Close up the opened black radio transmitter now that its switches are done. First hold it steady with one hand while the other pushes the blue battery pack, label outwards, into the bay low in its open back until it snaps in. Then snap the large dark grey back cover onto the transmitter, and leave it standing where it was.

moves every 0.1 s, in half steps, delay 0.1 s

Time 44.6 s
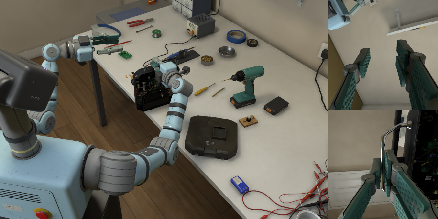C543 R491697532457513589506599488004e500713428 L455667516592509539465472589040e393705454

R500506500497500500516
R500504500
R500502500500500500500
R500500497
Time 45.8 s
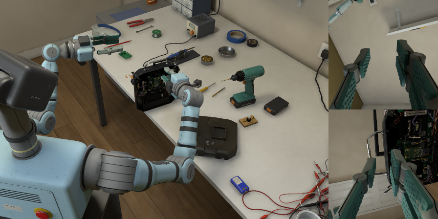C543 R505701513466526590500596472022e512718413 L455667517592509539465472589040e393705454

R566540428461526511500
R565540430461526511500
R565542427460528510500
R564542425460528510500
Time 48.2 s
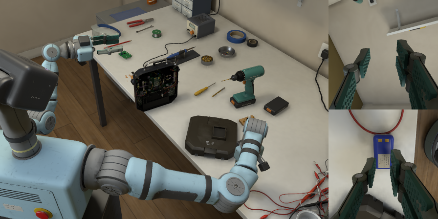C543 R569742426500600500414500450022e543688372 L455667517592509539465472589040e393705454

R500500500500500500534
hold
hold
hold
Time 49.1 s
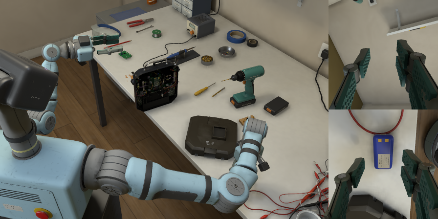C543 R569742426500600500414500450056e543688372 L455667517592509539465472589040e393705454

R497532502
R498534501500502500500
R500528500
R500522500
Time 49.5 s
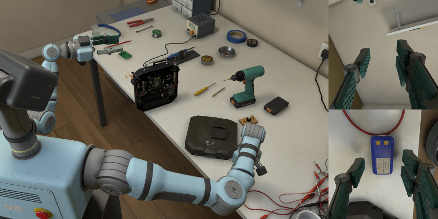C543 R569749426499600500413499451056e541693373 L455667517592509539465472589040e393705454

R498516501
R498514501
R500508500
hold
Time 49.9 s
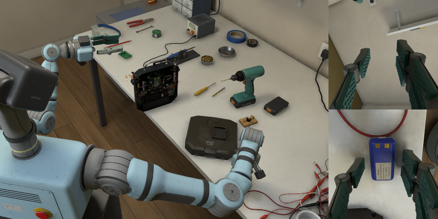C543 R569753427499600500413500451056e540696373 L455667517592509539465472589040e393705454

hold
R499498498499500498460
R499500498499500498460
R500500500500500500460
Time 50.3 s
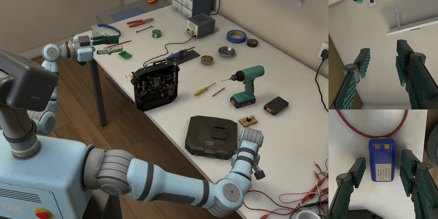C543 R569753426500600500413500451046e540696373 L455667517592509539465472589040e393705454

R500500500501500502461
hold
R500500500500500500500
hold
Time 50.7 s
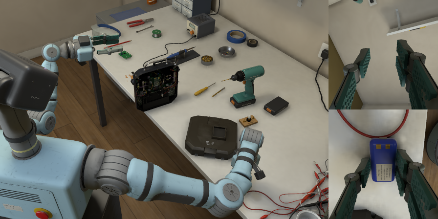C543 R569753426500600500413500451037e540696373 L455667517592509539465472589040e393705454

hold
R500482500
R497462502
R492446513504496499500
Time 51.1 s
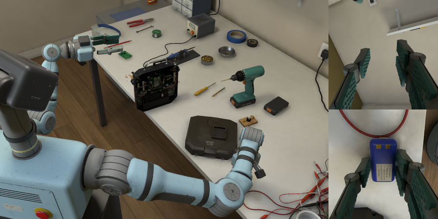C543 R569751427500600500413500451037e541695373 L455667517592509539465472589040e393705454

R484442529512488499500
R469454555522478499500
R454474579530470497500
R447482589535464497500
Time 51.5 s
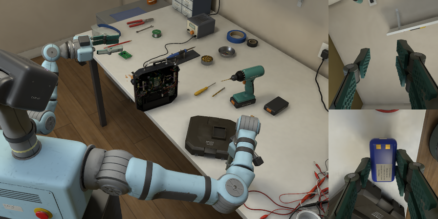C543 R564740435502599511420508441037e542689373 L455667516592509539465472589040e393705454

R445482590538464497500
R443480592542464496500
R442478590542464496500
R441476588542464496500
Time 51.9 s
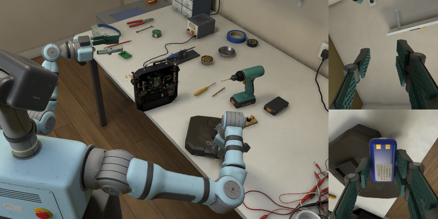C543 R552737455499593537438529427037e541694375 L455667517592509539465472589040e393705454

R440474587542464493500
R439472585544464492500
R439470582545466494500
R435468580545464494500
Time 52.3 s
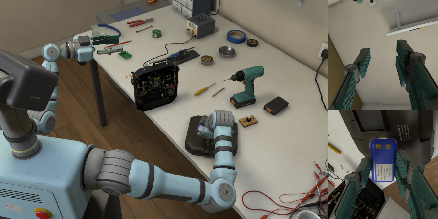C543 R539731473489578562461554425037e537703380 L455667517592509539465472589040e393705454

R434466579544466492500
R434464576542468493500
R433462577542466493500
R431462576544466492500
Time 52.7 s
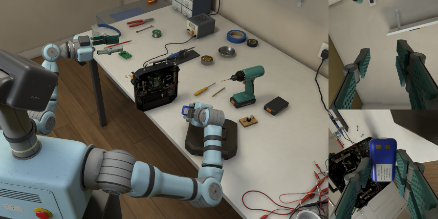C543 R525724490474557578482577438037e530713389 L455667517592509539465472589040e393705454

R434464572544470492500
R432464570544472492500
R433462567541472492500
R438466561538476491500
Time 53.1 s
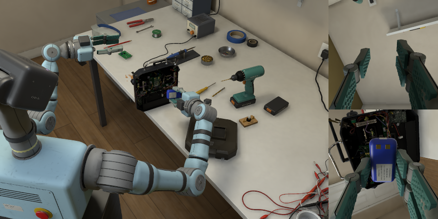C543 R510717506457533584500593464037e520719402 L455667517592509539465472589040e393705454

R447472549532482493500
R461478534524486495500
R474484522518490497500
R488492511
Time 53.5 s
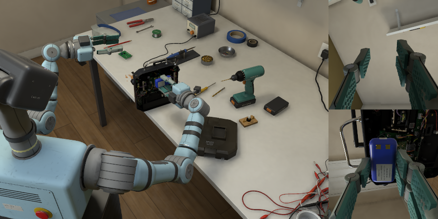C543 R500712516446517583508598485037e511719414 L455667517592509539465472589040e393705454

R497496502
hold
hold
hold
R498508501e500508503 L498508501e500510500
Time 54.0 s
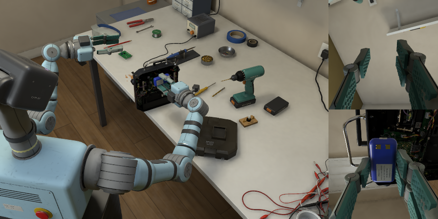C543 R499711517446515583508599487037e510719415 L455667517592509539465472589040e393705454

R500520500e500522503 L500522500e500524500
R500534500e500536500 L500536500e500538500
R500546500e500544500 L500546500e499546498
R500550500e499544498 L500550500e499548496
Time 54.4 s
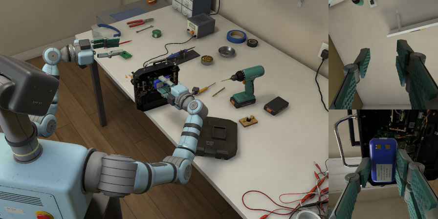C543 R499716517446515582508599487037e510723415 L455672517592509539465472589040e393710453

R500544500e499542498 L499544498e500544497
R499540498e500540500 L499538498e500542500
R499540498e500542500 L499540498e500542500
R500540500e500540500 L500540500e500542500
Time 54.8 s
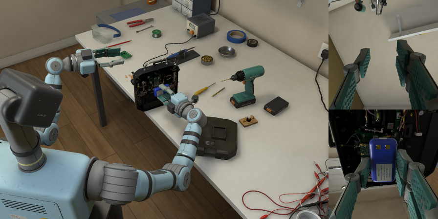C543 R499726517446515582508599487037e510733415 L455682517592509539465472589040e393720453

R500540500e500540500 L500540500e500542500
R500538500e500540500 L500538500e500540500
R499536498e500540500 L499538498e500540500
R499532498e501538502 L499532498e500538503
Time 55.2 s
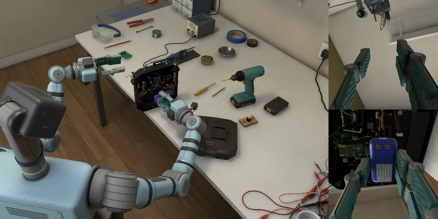C543 R499735517446515583508599487037e510742415 L455691517592509539465472589040e393729453

R500520500e502530503 L500520500e501526504
hold
hold
hold
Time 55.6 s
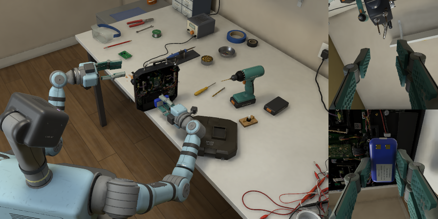C543 R499740517446515582508599487037e510748415 L455696517592509539465472589040e393734454

hold
hold
L514502505503500500484
L530502513
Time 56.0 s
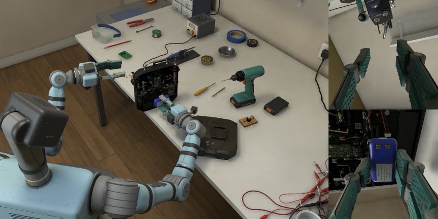C543 R499740517446515583508599487037e510748415 L456696517592509539465471589036e393734454

L540502517503500500500
L544502519504500502500
L547504520504500502500
L544504519504498502500
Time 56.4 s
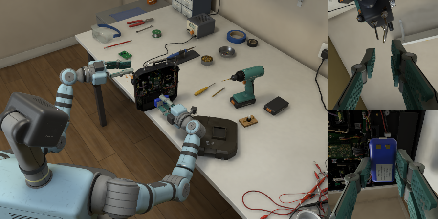C543 R499740517446515583508599487037e510748415 L465697521592509538466469589024e397730454

L545502521504498502500
L544502519504498502500
L540502517504498502500
L532502513
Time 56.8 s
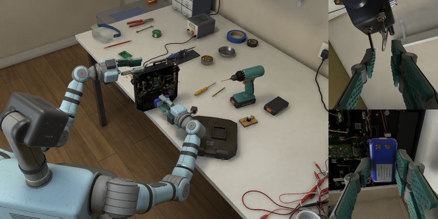C543 R499740517446515583508599487037e510748415 L475697526592509538467466588024e401722455

L526502511
L520500507
L518500507
L515500506
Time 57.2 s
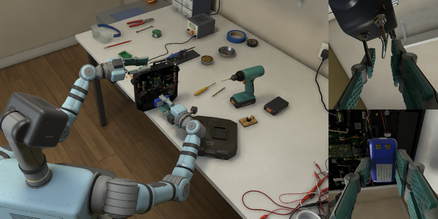C543 R499740517446515583508599487037e510748415 L480698528592509539466466588024e403717456

hold
hold
L500500500
hold
hold
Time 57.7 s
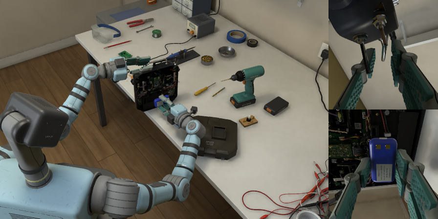C543 R499740517446515583508599487037e510748415 L482698529592509539466466588024e404714456

L500500500502500499476
hold
L499498498500500500500
L499498498
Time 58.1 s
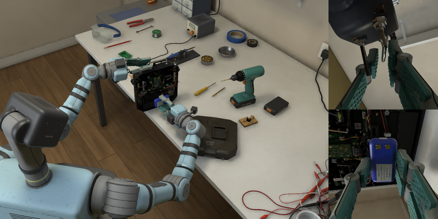C543 R499740517446515583508599487037e510748415 L482698529592509539466465587007e404714456

hold
R499498498
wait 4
L499498498
hold
hold
L498500504496498498500
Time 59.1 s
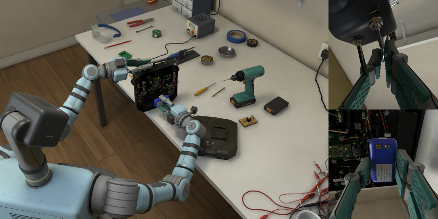C543 R499740517446515583508599487037e510748415 L482698529591509539466465587005e404714456

L494504509493496498500
R495500506500496500500 L492506516492496496500
R491502514500494500500 L490508520489494496500
R488502521500494500500 L489510523486492495500
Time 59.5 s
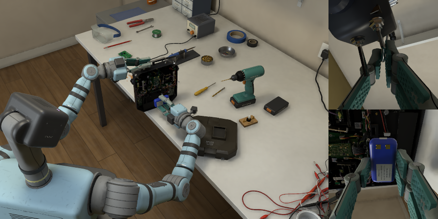C543 R498740517444515582508599487037e510747416 L481698531591508541464467587005e403713457

R488504521500494500500 L489512523486492495500
R489502518500496500500 L489512523486492495500
R489502516 L488514524485492496500
R491504514 L487514522485492496500
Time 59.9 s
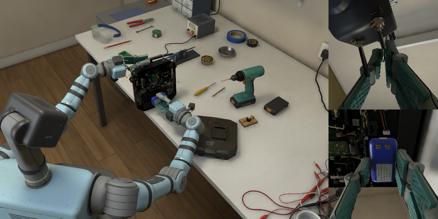C543 R496740522441514579509599488037e507744422 L479698535589507545458474587005e402711458

R491502514 L488516521486492495500
R491502514 L490516517488494497500
R494502512 L494514515488496497500
R498502507 L497514510
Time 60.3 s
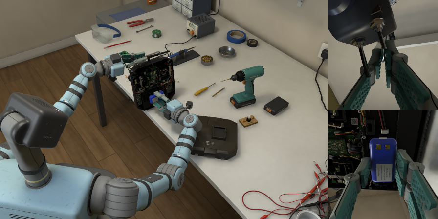C543 R493741524441515579509599488037e505743424 L476698539587506549453482586005e400709459

L501514504493498500500
R500500500
hold
R501502502500498500500
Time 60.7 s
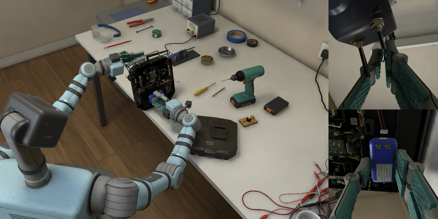C543 R493741525441515579509599488037e505743425 L475698540586506550451484586005e400709459

hold
hold
R501500502
hold
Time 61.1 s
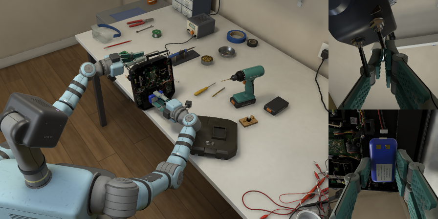C543 R493741525440515579509599488037e505742425 L475698540586506550451484586005e400709459

R502502503
hold
hold
hold
R499502506497502500500 L503516500
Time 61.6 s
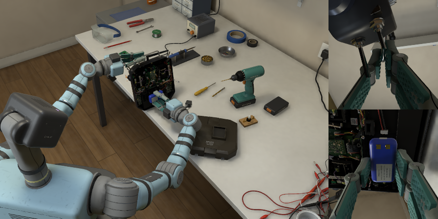C543 R493741525440515579509599488037e505742425 L475698540586506550451484586005e400709459

R496502511 L503520500
R494502512 L504522502
R496502511 L502524503
R499502508 L504526502
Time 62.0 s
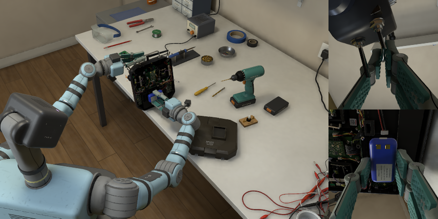C543 R492741527441516579509599487037e504741426 L475698540586506550451483586005e400709459

hold
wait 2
R501504504
hold
R500504503497502500500
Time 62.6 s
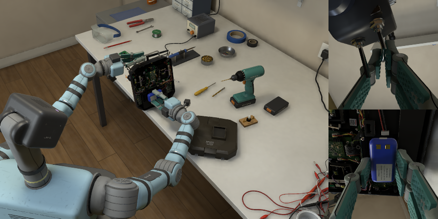C543 R491741527441516579509599487037e503741427 L475698540586505551451483585005e400709459

R498504504
R496506508
R496506511
R497506512
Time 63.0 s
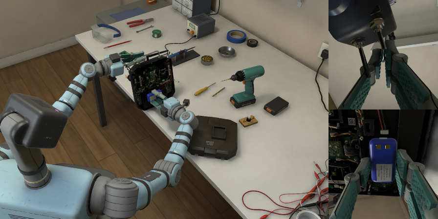C543 R491741527442517579510599486037e503742427 L475698540586505551451483585005e400709459

R500504510
R500504510
R498506511500502500500
R496508515 L502526503
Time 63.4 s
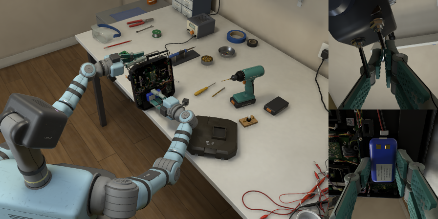C543 R490741528441517579510598486037e502740428 L475698540586505551451483585005e400709459

R495508516
R493510520500504500500
R491510522 L502526503
R489510523
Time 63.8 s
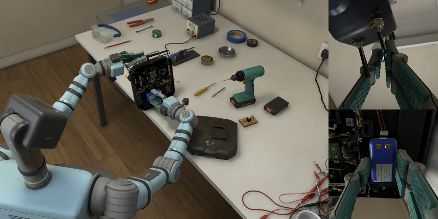C543 R490741529441518579510598485037e502739429 L475698540586505551451483585005e400709459

L504526505
hold
hold
R498508511504504502500 L505528504
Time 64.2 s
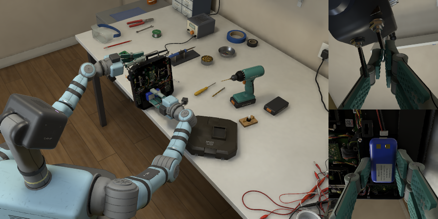C543 R489742530441518579510598485037e501739430 L475698540586506551451483585005e400709459

R500506507507506502500 L505530504
R500504507506504501500
R500504510 L506532505
hold
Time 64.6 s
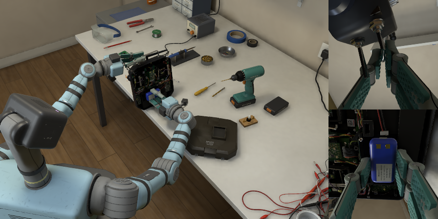C543 R489742530442515580509599488037e501740429 L475698540586505551451483585005e400709459

L505532504
R500506510
hold
hold
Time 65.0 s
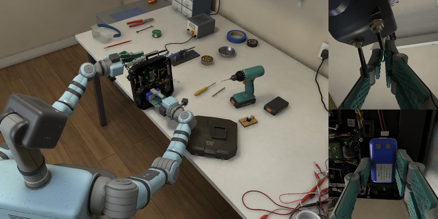C543 R489742530442515580509599488037e501740429 L475698540586505551451483585005e400709459

R502506506
R504506505501504502500
hold
R502504503500500500500 L507532502
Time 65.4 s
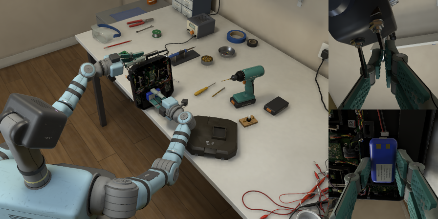C543 R490742530443514581508599489037e501741428 L475698540586505551451483585005e400709459

hold
hold
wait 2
R502506506
R503510508
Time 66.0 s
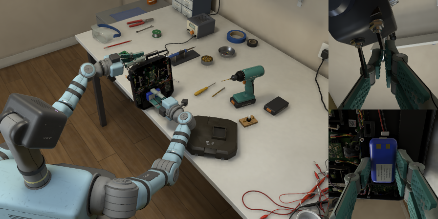C543 R490742530443514581509599489037e501742428 L475698540586505551451483585005e400709459

hold
R505508506
hold
hold
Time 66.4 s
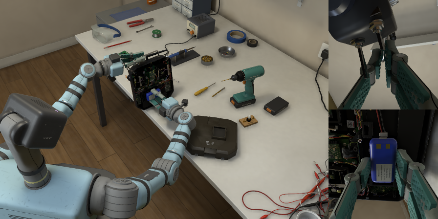C543 R490742530443514581509599489037e501741428 L475698540586505551451483585005e400709459

hold
R502504506
hold
R499504508
R498504511
R498506511
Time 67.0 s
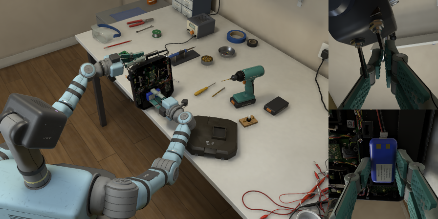C543 R489742530443514581509599489037e501741429 L475698540586505551451483585005e400709459

R497506512
R496508515
R495508516 L506532505
R496508515
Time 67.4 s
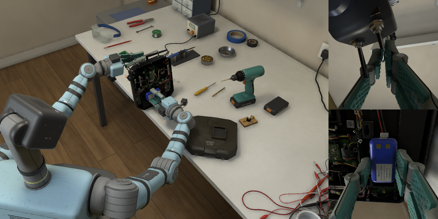C543 R489742531443514581509599489037e501740429 L475698540586505551451483585005e400709459

R496508515
hold
hold
R498508511498500501510
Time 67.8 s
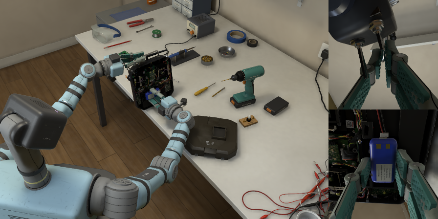C543 R489742531443514581509599489037e500740430 L475698540586505551450483585005e400709459

R500508510498500501509
hold
hold
R499510508500500500497
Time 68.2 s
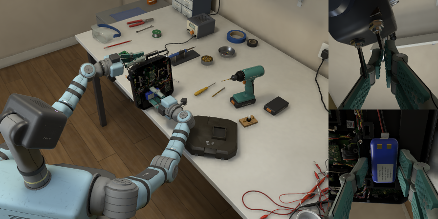C543 R489742531443514581508599489046e500739430 L475698540586505551450483585005e400709459

L506532505
hold
hold
R506506501498502501500
